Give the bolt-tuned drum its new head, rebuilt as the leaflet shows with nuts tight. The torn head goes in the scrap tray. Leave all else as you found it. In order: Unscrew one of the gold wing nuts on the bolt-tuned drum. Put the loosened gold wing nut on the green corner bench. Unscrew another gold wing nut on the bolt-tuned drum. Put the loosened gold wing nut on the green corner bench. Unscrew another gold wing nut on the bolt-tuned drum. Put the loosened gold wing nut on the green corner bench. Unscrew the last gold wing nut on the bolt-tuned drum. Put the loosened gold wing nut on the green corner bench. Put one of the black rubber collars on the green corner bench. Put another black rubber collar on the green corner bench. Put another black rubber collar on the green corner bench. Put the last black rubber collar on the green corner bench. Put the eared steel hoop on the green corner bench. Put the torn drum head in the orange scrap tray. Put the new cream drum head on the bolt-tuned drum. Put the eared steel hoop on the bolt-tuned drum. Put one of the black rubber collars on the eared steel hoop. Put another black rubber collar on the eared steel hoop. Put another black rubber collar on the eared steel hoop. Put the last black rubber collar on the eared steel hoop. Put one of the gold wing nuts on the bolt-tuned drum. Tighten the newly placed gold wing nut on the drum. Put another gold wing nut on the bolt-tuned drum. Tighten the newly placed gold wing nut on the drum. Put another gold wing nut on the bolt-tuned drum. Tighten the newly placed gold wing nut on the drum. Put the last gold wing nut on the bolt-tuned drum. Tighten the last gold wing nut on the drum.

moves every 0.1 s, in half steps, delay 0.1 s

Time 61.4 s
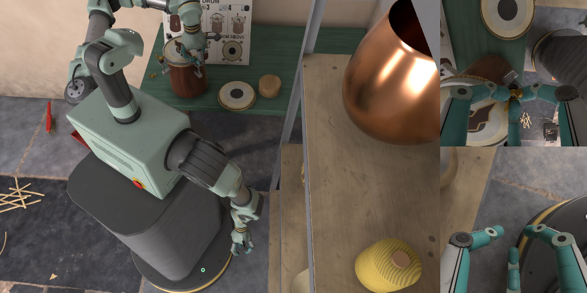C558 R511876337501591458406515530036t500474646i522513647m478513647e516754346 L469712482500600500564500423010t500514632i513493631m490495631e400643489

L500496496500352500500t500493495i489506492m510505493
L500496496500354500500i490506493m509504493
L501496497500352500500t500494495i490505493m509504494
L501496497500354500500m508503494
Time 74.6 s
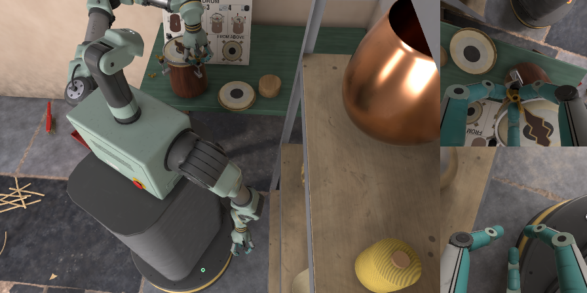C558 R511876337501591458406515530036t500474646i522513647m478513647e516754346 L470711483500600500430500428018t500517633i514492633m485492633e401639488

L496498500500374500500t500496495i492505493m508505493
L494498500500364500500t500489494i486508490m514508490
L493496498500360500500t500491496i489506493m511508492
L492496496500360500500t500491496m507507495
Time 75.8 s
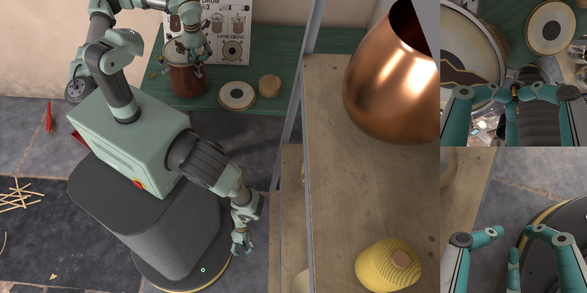C558 R511876337501591458406515530036t500474646i522513647m478513647e516754346 L469711482500600500599500512009t500515631i510495630m492492630e399646490

L500498494500362500500
L500498494500360500500
L502498493500360500500
L502498495500360500500
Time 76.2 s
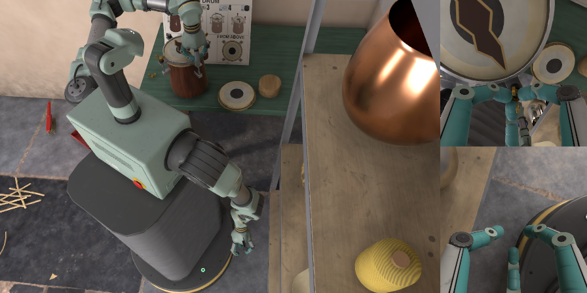C558 R511876337501591458406515530036t500474646i522513647m478513647e516754346 L469711482500600500557500582009t500515631i510495630m491492630e399649491

L502498495500360500500
L503498497498360501500e511518502
L503498497498360501500
L504498499500360500500t500491494i490505492m506508495
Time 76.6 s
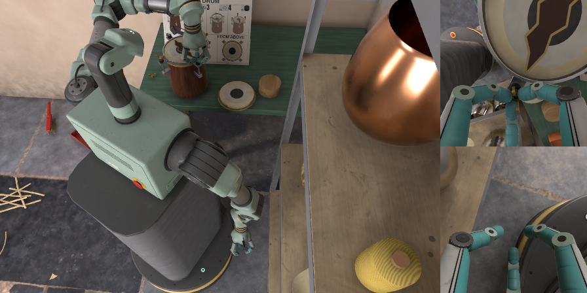C558 R511876337501591458406515530036t500474646i522513647m478513647e516754346 L470711482499600500477500597009t500515631i510495630m491492630e400653491

L502498499500362500500
L502498499500362500500
L501498502500360500500
L501498502500368500500
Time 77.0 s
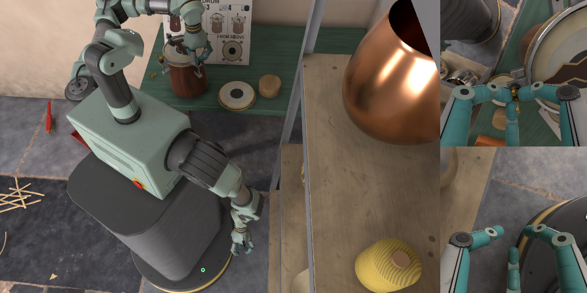C558 R511876337501591458406515530036t500474646i522513647m478513647e517754346 L470711482500600499412500548009t500515631i510495630m491492630e401657492

L500498500500406500500
hold
Lt500494496i494504495m501506498
hold
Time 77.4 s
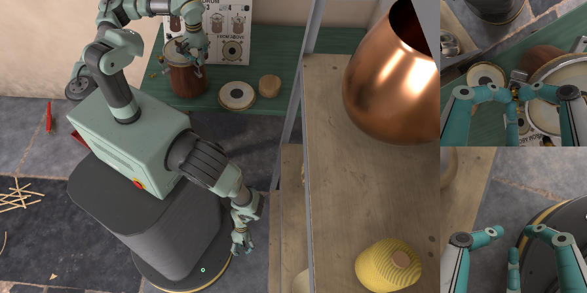C558 R511876337501591458406515530036t500474646i522513647m478513647e517754346 L470711482500600499400500509009t500515631i510495630m491492630e402660492

hold
L497498499500502500500t500497498i497502498m501503499
L496498500500504500500t500499500i501500500m501500500
L493498498500506500500t500501500i502499500m499499500
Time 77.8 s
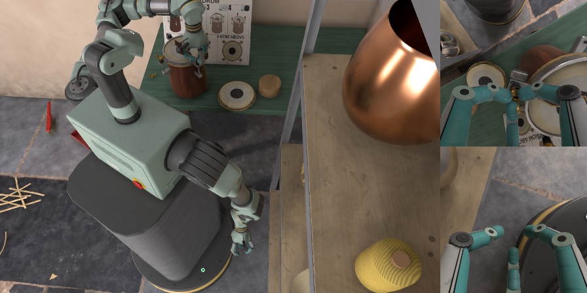C558 R511876337501591458406515530036t500474646i522513647m478513647e517754346 L470711482500600499400500510010t500516631i510494630m491492630e401660492

L491498499500516500500t500503500i503499500m498499500
L493500498500554500500t500505500i504498500m496499500
L496498500500596500500t500508500i508496501m491497500
L497498499499628498500t500512502i513493502m483494502
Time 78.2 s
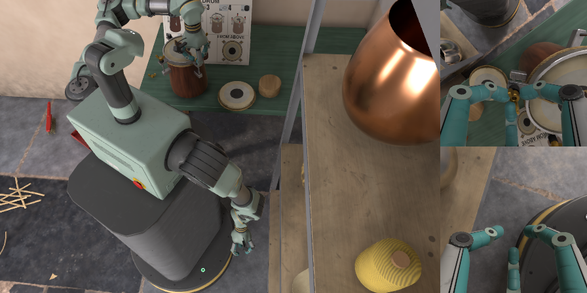C558 R511876337501591458406515530036t500474646i522513647m478513647e517754346 L470711482499600499407500536019t500521631i514492630m487490630e401658492

L497496499499638498500i514493502m485494502
L497498499500640500500i513494502m491497502
L497498499502640499500t500502500m497499501
L499498498502642499500i501499501
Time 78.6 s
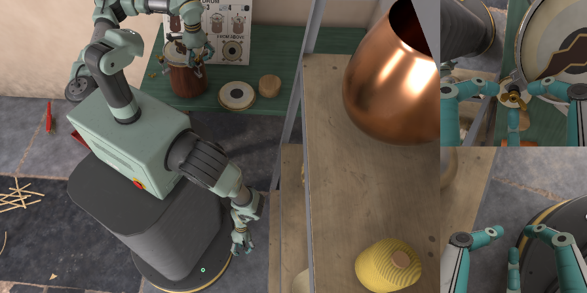C558 R511876337501591458406515530036t500474646i522513647m478513647e517754346 L469711482499600500464500593046t500530633i528484632m474485632e400653491

L499498498500642500500i498501500
L499496498500640500500
L499496498500640500500i498501500
L499496498500640500500
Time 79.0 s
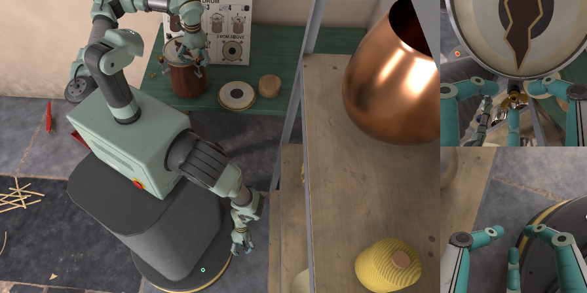C558 R511876337501591458406515530036t500474646i522513647m478513647e516754346 L470711483499600500547500588045t500530633i527485632m474485633e400649490

L499498496500640500500
L499498498500640500500
L499498498500640500500
L497496499500642500500
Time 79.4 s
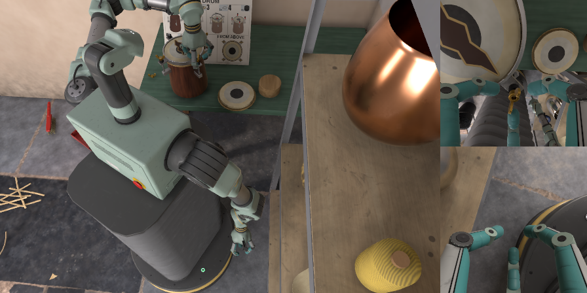C558 R511876337501591458406515530036t500474646i522513647m478513647e516754346 L470711482500600501597500523045t500530633i526485633m474485633e400645490

L497496499500640500500
L497498499500640500500
L499498498500640500500
L499498498500642500500
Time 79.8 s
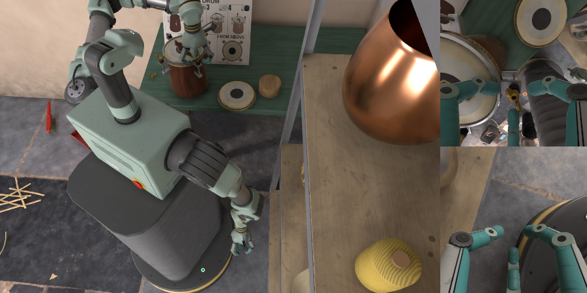C558 R511876337501591458406515530036t500474646i522513647m478513647e517754346 L470711482500600501582500443045t500530633i526485633m474485633e400642489

L499498498500642500500
L499496498500640500500
L497496499500640500500
L497498499500640500500
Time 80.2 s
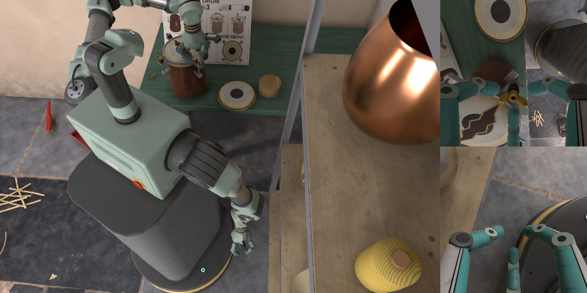C558 R511876337501591458406515530036t500474646i522513647m478513647e517754346 L470711482500600501511500401045t500530633i526485633m474485633e400640488

L499498498500640500500
L499498498500640500500
L499496498500632500500
L499498498500594500500
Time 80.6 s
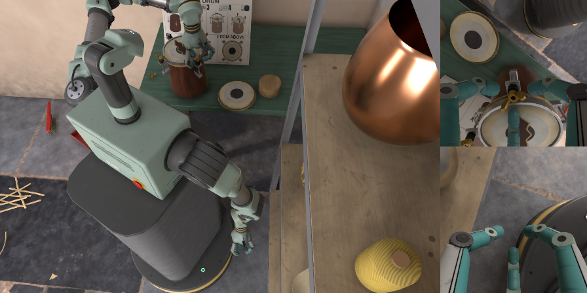C558 R511876337501591458406515530036t500474646i522513647m478513647e517754346 L470711482501600500433500425045t500530633i526485633m474485633e400638487

L499498498500548500500
hold
hold
hold
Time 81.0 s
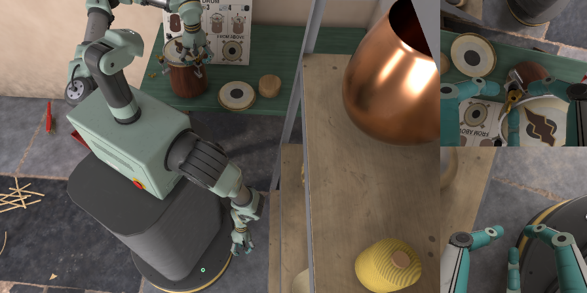C558 R511876337501591458406515530036t500474646i522513647m478513647e516754346 L470711482501600500419500441044t500530633i526485633m474485633e400638487

L497498499t500494500i493504500m507504500
L497500499t500490500i490506500m510506500
Lt500487500i490506500m510506500
L497500499500492500500t500489500i490506500m510506500
L497498499500450500500t500492500i495503500m505503500
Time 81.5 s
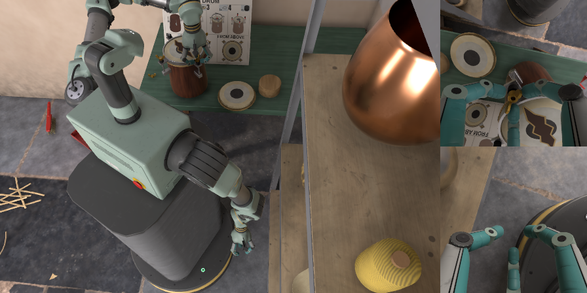C558 R511876337501591458406515530036t500474646i522513647m478513647e517754346 L470711483501600500420500440020t500518633i516491633m484491633e400638487

L497498499500404500500t500499500i496502500m505503500
L497498499500368500500t500498499i499500499
L499498498500356500500t500499497i495503496m504502497
L499498496500352500500t500495496i490505493m507504494
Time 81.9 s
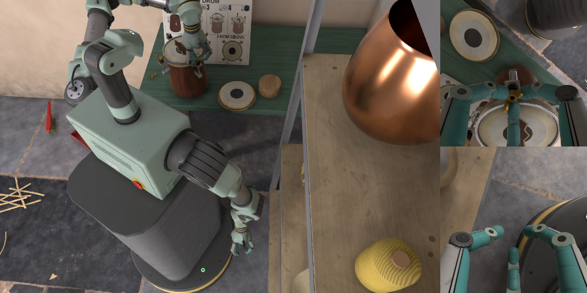C558 R511876337501591458406515530036t500474646i522513647m478513647e516754346 L469711482500600500473500404014t500516633i514492633m489493633e400640488

L499496496500352500500t500492495i487507491m510506492
L499496496500352500500
L500496494500352500500t500494496
L500496496500352500500
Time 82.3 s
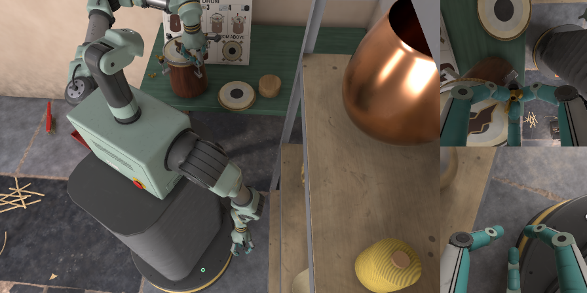C558 R511876337501591458406515530036t500474646i522513647m478513647e517754346 L469711482500600500558500419010t500514631i512493632m490495631e400642489

L500496496500352500500t500495496m508504494
L500496496500352500500i489506493
L500496496500352500500
L501496497500352500500
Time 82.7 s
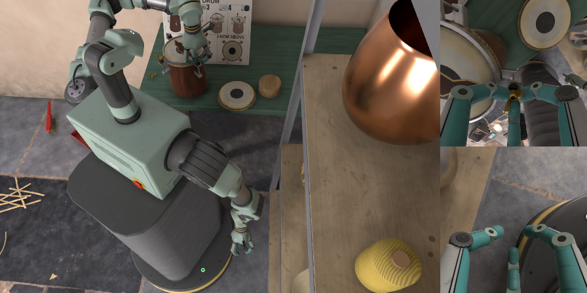C558 R511876337501591458406515530036t500474646i522513647m478513647e517754346 L469711482500600500600500494010t500514631i512493632m490495631e400645490

L501494497500352500500t500496497m507503495
L501494497500352500500
L499496498500352500500t500495497
L500494500500352500500
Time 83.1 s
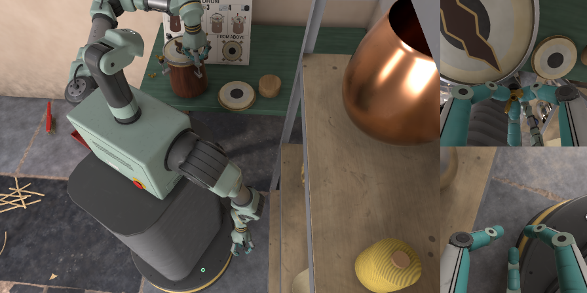C558 R511876337501591458406515530036t500474646i522513647m478513647e517754346 L470711482500600500567500574010t500514631i512493632m490495631e400649490

L500494500500352500500
L500494500500352500500
L498494501502352499500
L498494501500352500500t500496497i491505493m507502495
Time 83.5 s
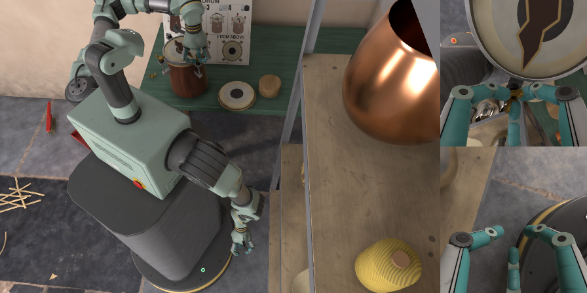C558 R511876337501591458406515530036t500474646i522513647m478513647e517754346 L470711482500600500485500599010t500514631i512493632m490495631e401653491

L497494499500352500500
L497492499500352500500i491505494
L497492499500354500500t500496498m506502495
L495492498500354500500i492505494
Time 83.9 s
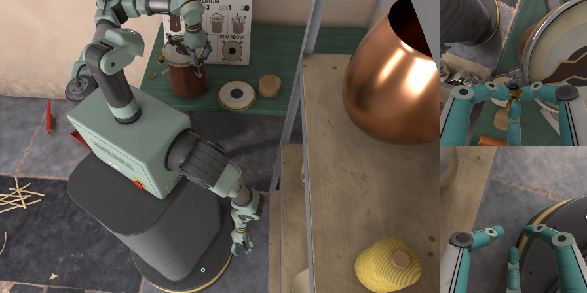C558 R511876337501591458406515530036t500474646i522513647m478513647e517754346 L470711483500600499414500550010t500514631i512493632m490495631e401658492

L495492498500362500500e501520502
L497494499500402500500
L500490500500448500500t500496497i491505493m507502495
L499484498
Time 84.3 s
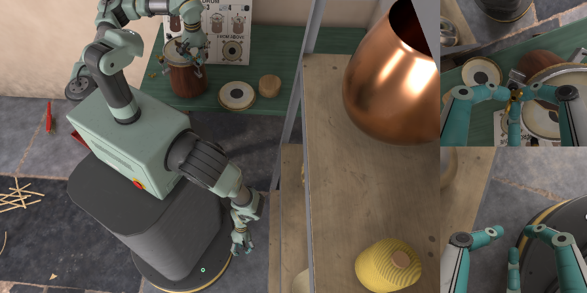C558 R511876337501591458406515530036t500474646i522513647m478513647e517754346 L470710483500600499401500488010t500514631i512493632m490495630e401660492

L499478498t500498498i493504495m505500497
L499474496t500498499m505501497
L499476498
L499482498t500497499m506501497
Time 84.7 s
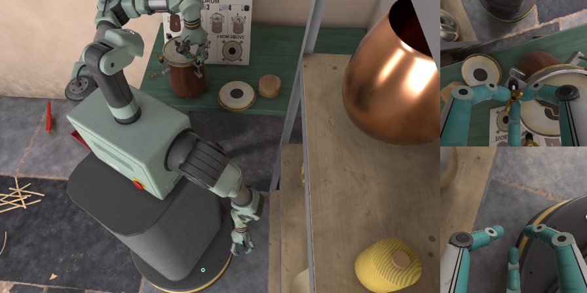C558 R511876337501591458406515530036t500474646i522513647m478513647e517754346 L470706483500600499401500487010t500515631i512493632m490495630e401658492

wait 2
Li492505494
hold
L496496500
L476490505500502500500
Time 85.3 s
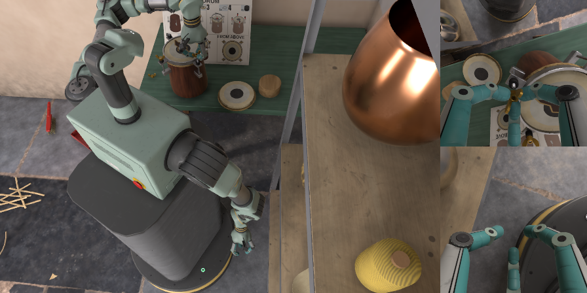C558 R511876337501591458406515530036t500474646i522513647m478513647e517754346 L470705483500600499401500487010t500515631i512493632m490495631e401657492

L454482513500504500500
L420480525500508500500
L396482536500510500500
L378484540500512500500
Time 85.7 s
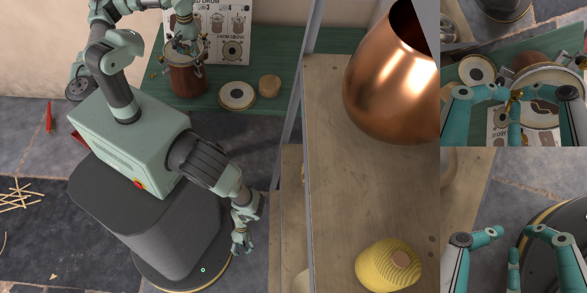C558 R511876337501591458406515530036t500474646i522513647m478513647e517754346 L459703487500600499400500491010t500515631i512493632m490495631e389656492

L373488543500510500500
L373490543501510502500
L375496542501510502500
L377508541501512502500
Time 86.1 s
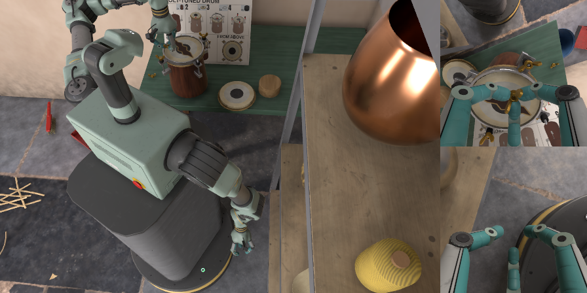C558 R511876337501591458406515530036t500474646i522513647m478513647e517754346 L436701494500600499400500497010t500515631i512493632m490495631e368655488

L380524540500512500500
L390550538500512500500
L404572533502512499500
L424596524501510502500
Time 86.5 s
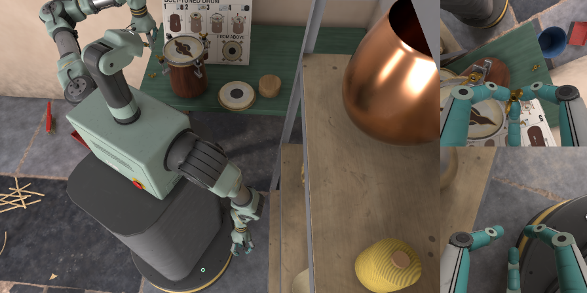C558 R511876337502591458406515530036t500474646i522513647m478513647e517754346 L417709501501600499400501504010t500515631i512493632m490495631e350660481

L442612517501510502500
L463622509501510502500
L479628506502512499500i492506493
L492628501502512499500t500496498i491507493m507501496e497540499
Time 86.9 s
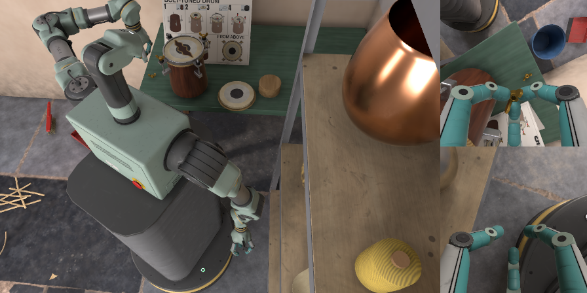C558 R511876337501591458406515530036t500474646i522513647m478513647e517754346 L408730504500600499401500511010t500515631i512493632m490495630e344669478

L497630499502510499500t500495497i490507492m508502495
L501626497502510499500i489507491m509502494
L500624496500510500500t500494497
L499610496500510500500
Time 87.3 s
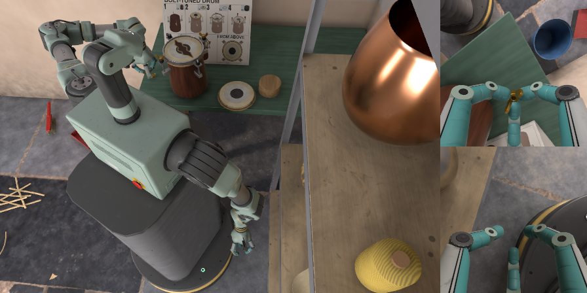C558 R511876337501591458406515530036t500474646i522513647m478513647e517754346 L408753504500600500402500518010t500514631i512493632m490495630e345676478

L499594496t500495497m509502495
L501570497
L501548497
L501524497t500497498i491506492m507501496
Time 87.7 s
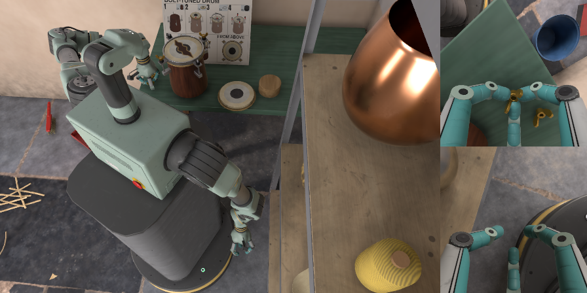C558 R511876337501591458406515530036t500474646i522513647m478513647e517754346 L408768504500600499402500520010t500514631i512493632m490495631e348682479

L499508498t500498499i492505494m505500497
L499498498502500499500
L499498498
hold
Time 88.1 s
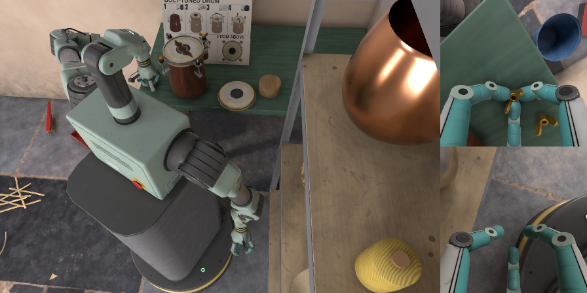C558 R511876337501591458406515530036t500474646i522513647m478513647e517754346 L408769504500600500402500520010t500515631i512493632m490495630e348683479

Li494504496m504500498
Lt500499500i498502499m501500500
L501496497t500501500i501500500m499500500
Lt500502500i502499500m498499500
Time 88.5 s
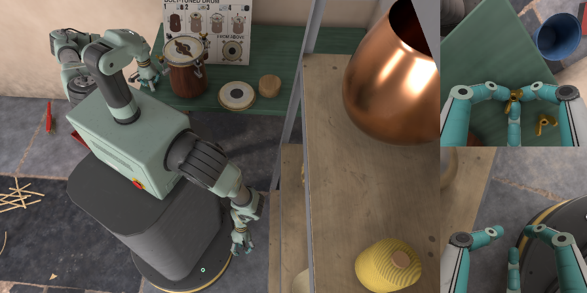C558 R511876337501591458406515530036t500474646i522513647m478513647e517754346 L408769504500600500402500520011t500515631i513493632m489495631e348683479

L501496497t500504500i503498500m497498500
Lt500505500i503498500m496497500
Lt500513501i511494500m488492501
Lt500512502i511494500m488492501
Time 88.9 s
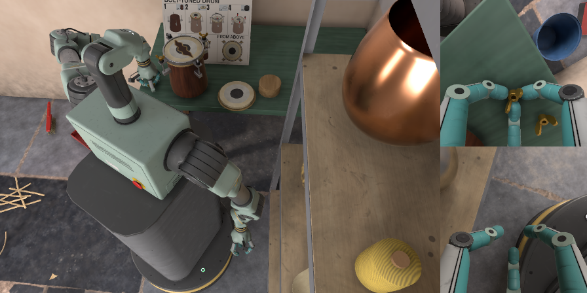C558 R511876337501591458406515530036t500474646i522513647m478513647e517754346 L408769504500600500402500520023t500522632i517490632m484492631e348683479

Lm490493501
Lm495496501
Lt500502501
hold
L499492498t500501500
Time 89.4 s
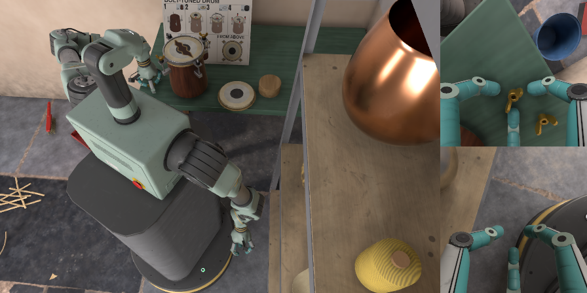C558 R511876337501591458406515530036t500474646i522513647m478513647e517754346 L408769504500600500402500520043t500530633i526485632m475485632e348683479

L499470498
L499446498500508500500t500500499
L501426497500546500500e489460500
L501418497500590500500t500499500m499500500
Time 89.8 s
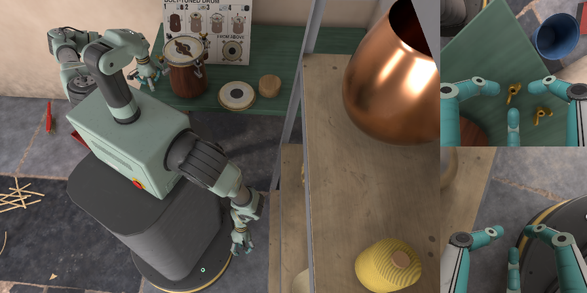C558 R511876337502591458406515530036t500474646i522513647m478513647e517754346 L408762504500600500404500527044t500531632i526485632m475485632e347680479

L501416497500622500500
L501416497500632500500
L501416497500634500500
L499416498500636500500
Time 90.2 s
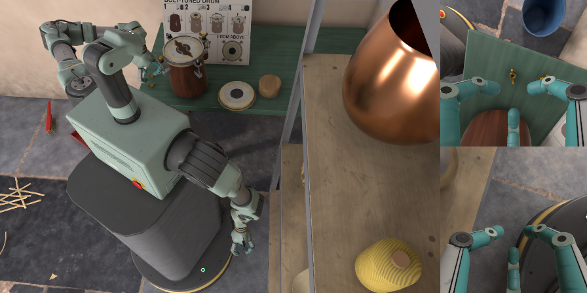C558 R511876337502591458406515530036t500474646i522513647m478513647e516754346 L408748504500600500448500586044t500530633i526485632m474485632e345672478

L499416498500636500500
L501416497501636502500e502458499
L504416494501634502500e504454500
L506416493501634502500
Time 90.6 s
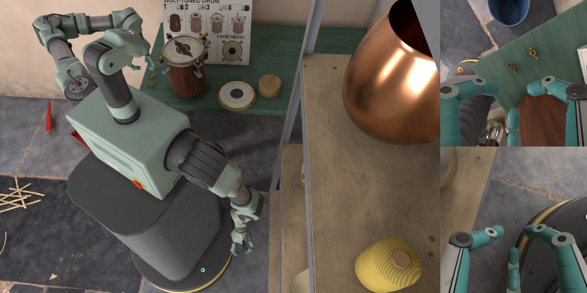C558 R510876337501591458406515530036t500474646i522513647m478513647e517754346 L408734504500600500527500596044t500530633i526485632m474485632e344665478

L508416493500634500500
L510416492500636500500
L511418490500636500500
L514420486500636500500
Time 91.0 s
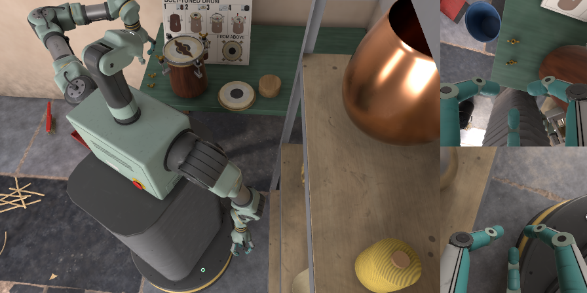C558 R511876337502591458406515530036t500474646i522513647m478513647e517754346 L410720503500600500589500546044t500530633i526485632m474485632e344659477

L521422482500636500500
L530424476501636502500
L540434470501636502500
L548446463501634502500e538452511
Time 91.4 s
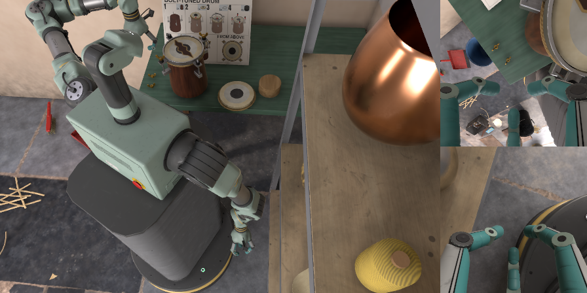C558 R511876337502591458406515530036t500474646i522513647m478513647e517754346 L414707500500600501594500467044t500530633i526485632m474485632e347651478

L557464458498634501500e546456515
L562476454500634500500e550460516
L566488452500634500500
L564496453500630500500
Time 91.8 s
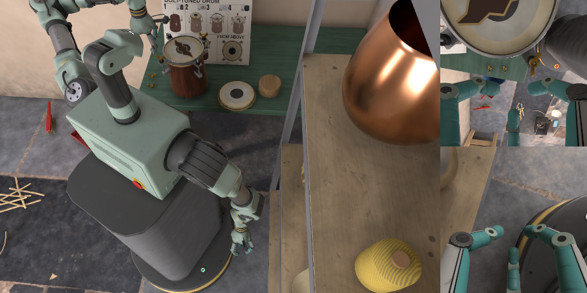C558 R510876337501591458406515530036t500474646i522513647m478513647e517754346 L424702493500600501541501409044t500530633i526485632m474485632e355644480

L549508461498606501500
L534516470498578501500
L518514485499544498500
hold
